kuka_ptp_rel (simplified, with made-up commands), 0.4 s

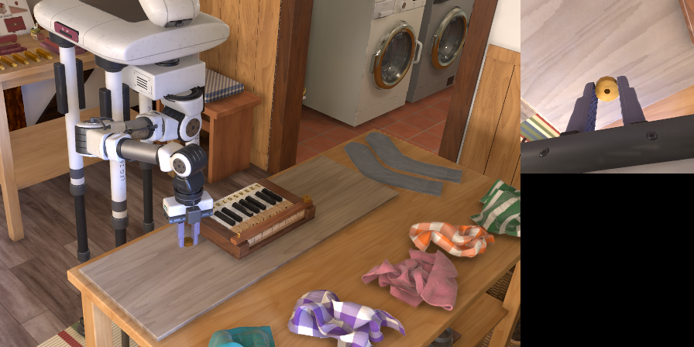R joints 85 101 -78 94 -78 101 -150, 656 -316 117, 0 -1 -100, 33 94 0, 25. Torso joints 578. Base. Camera 1625 -1131 1043, -58 64 -50, 71 70 7

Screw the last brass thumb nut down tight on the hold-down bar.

PTP_REL {A1 -6.35, A2 -0.53, A3 1.94, A4 8.59, A5 1.12, A6 0.00, A7 -10.20}
GRIP(20.6)
